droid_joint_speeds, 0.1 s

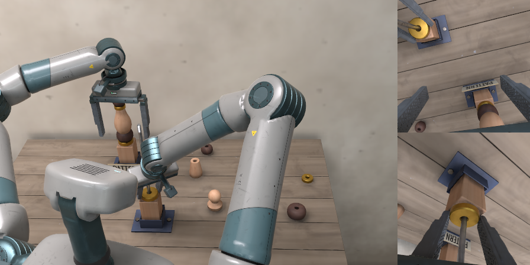R joints 132 6 -117 122 82 -40 78, 524 137 124, 36 35 -87, -70 72 0, 50. L joints 124 38 -104 92 -65 97 -118, 630 250 236, 0 0 -100, -18 98 0, 128. Torso joints 466. Base. Camera -402 -395 1075, 76 30 -58, 33 -94 -5

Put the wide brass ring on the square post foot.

[0.00, 0.00, 0.00, 0.00, 0.00, 0.00, 0.00, 0.36, 0.00, 0.00, 0.00, 0.00, 0.00, 0.00, 0.00, 0.00, 0.000, 0.000, 0.000, 0.00]
